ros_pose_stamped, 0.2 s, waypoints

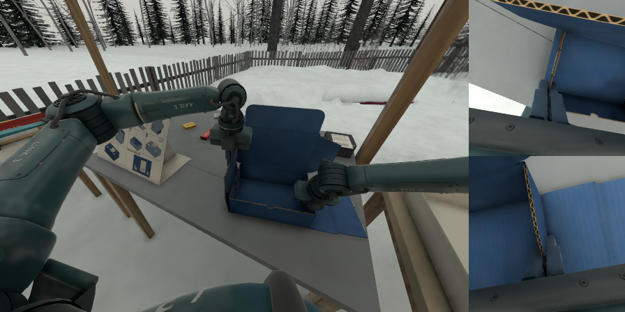R 491 -130 18, 40 2 -92, 4 -100 0, 3. L 479 126 148, 1 1 -100, 2 -100 -1, 2. Base. Head 14 37. Camera 111 22 464, 77 20 -61, 25 -97 0
right_pose: {position: {x: 0.4909, y: -0.1300, z: 0.0180}, orientation: {x: -0.979, y: -0.017, z: -0.205, w: 0.004}}
right_gripper: {position: 0.0028}
left_pose: {position: {x: 0.4788, y: 0.1258, z: 0.1478}, orientation: {x: -1.000, y: -0.009, z: -0.005, w: 0.007}}
left_gripper: {position: 0.0021}
base: {forward: 0.0000, left: 0.0000, turn_left: 0.000}
head: {pan: 0.251, tilt: 0.653}

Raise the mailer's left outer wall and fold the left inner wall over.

right_pose: {position: {x: 0.4910, y: -0.1306, z: 0.0070}, orientation: {x: -0.979, y: -0.018, z: -0.205, w: 0.004}}
right_gripper: {position: 0.0003}
left_pose: {position: {x: 0.4789, y: 0.1238, z: 0.1402}, orientation: {x: -1.000, y: -0.004, z: -0.005, w: 0.000}}
left_gripper: {position: 0.0000}
base: {forward: 0.0000, left: -0.0001, turn_left: 0.000}
